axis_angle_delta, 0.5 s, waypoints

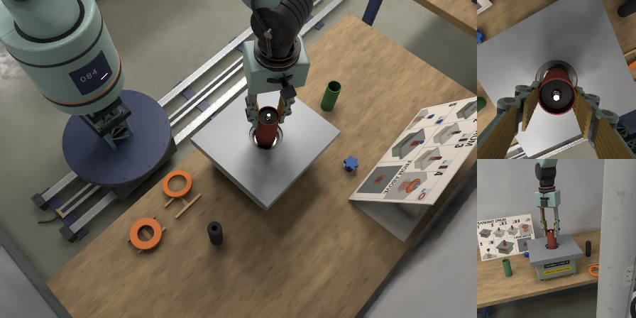R 696 187 264, 0 0 -100, -57 -82 0, 54. Camera 995 -232 1113, -29 30 -91, 72 69 0

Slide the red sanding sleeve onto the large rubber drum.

position: 0.0 0.0 -1.3; rotation: -0.40 -0.92 -0.05 0.3; gripper: 4.5
